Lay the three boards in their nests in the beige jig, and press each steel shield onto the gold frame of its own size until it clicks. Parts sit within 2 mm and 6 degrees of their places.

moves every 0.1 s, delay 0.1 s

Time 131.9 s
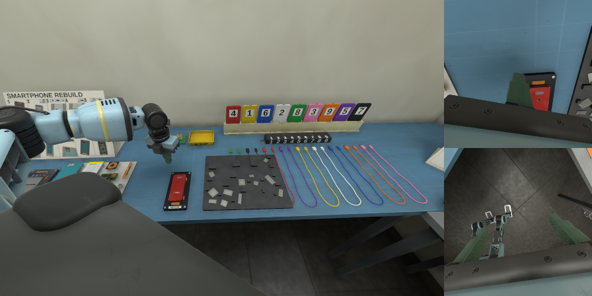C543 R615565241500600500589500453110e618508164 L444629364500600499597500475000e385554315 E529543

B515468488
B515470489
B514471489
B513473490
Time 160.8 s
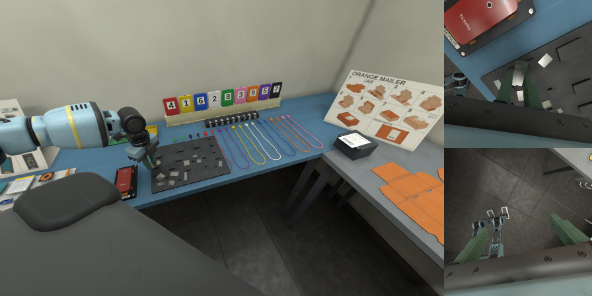C543 R615565241500600500589500453110e620508164 L428629358500600499537500593019e377553305 E529543

hold
hold
B500502501
B500504503
B499507506
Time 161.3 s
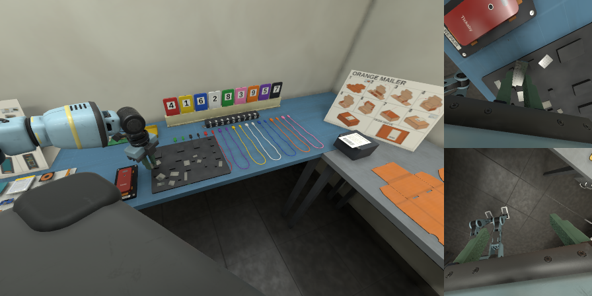C543 R614565241500600500589500453110e620508164 L428628358500600499537501593019e376553305 E529543

B499509508
B499512510
B499515512
B499518514
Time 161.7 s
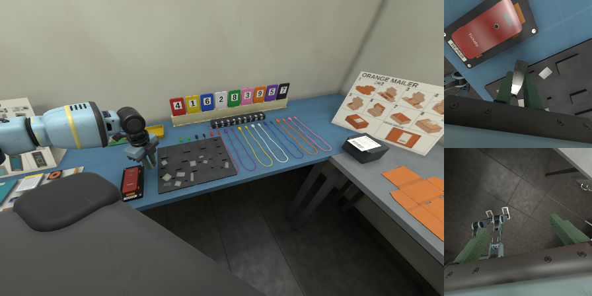C543 R615565241500600500589500453110e620508163 L428628358500600499537501593019e377553305 E529543

B498520516
B498522518
B498524520
B497526522
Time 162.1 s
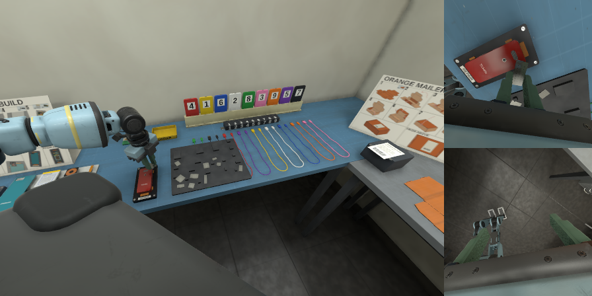C543 R615565241500600500589500453110e621508162 L428629358500600499537501593019e378553305 E529543

B497529524
B497531525
B497532527
B497533528
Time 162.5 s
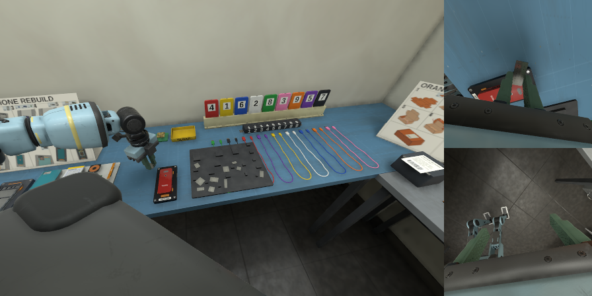C543 R615565241500600500589500453110e621508162 L428629358500600499537501593019e379553305 E529543

B497535529
B496537530
B496538531
B496538532
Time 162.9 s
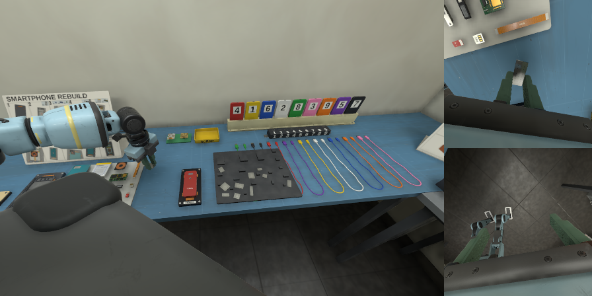C543 R615565241500600500589500453110e621508161 L428629358500600499537501593019e379553305 E529543

B496539532
B496540532
B496540533
B496540533
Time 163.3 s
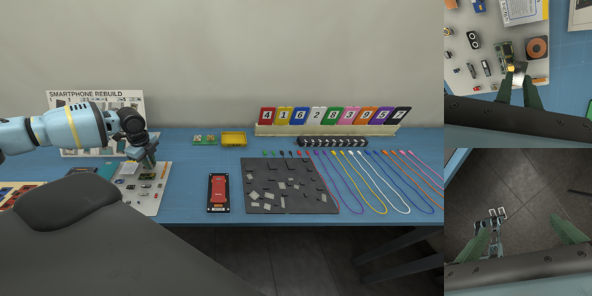C543 R615565241500600500589500453110e621508161 L428629358500600499537501593019e379553305 E529543

B496540533
B496539533
B496539532
B496539532
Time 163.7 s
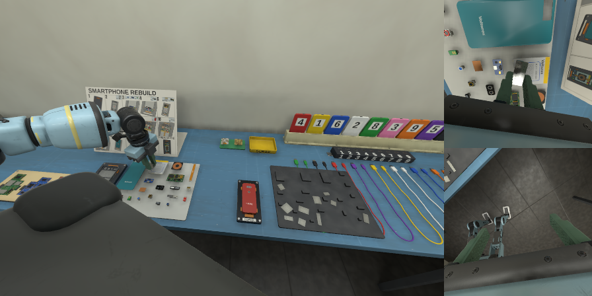C543 R615565241500600500589500453110e621508161 L428629358500600499537501593019e380553305 E529543

B496538531
B496536530
B496535529
B497534529
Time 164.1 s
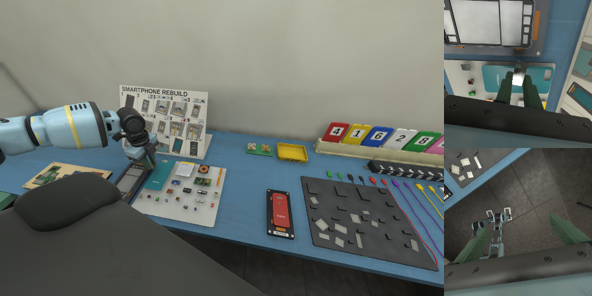C543 R615565241500600500589500453110e621508161 L428629358500600499537501593019e379553305 E529543

B497533527
B497531526
B497529524
B497527522
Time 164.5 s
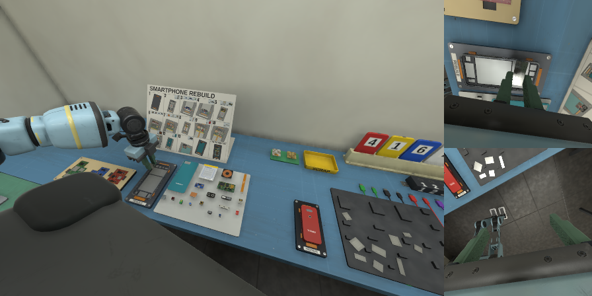C543 R615565241500600500589500453110e621508162 L428629358500600499537501593019e379553305 E529543

B498525520
B498523519
B498521517
B498518515
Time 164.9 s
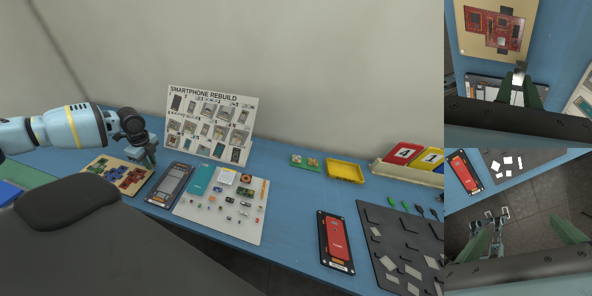C543 R615565241500600500589500453110e621508162 L428629358500600499537501593019e378553305 E529543

B499515513
B499513511
B499510508
B500508506
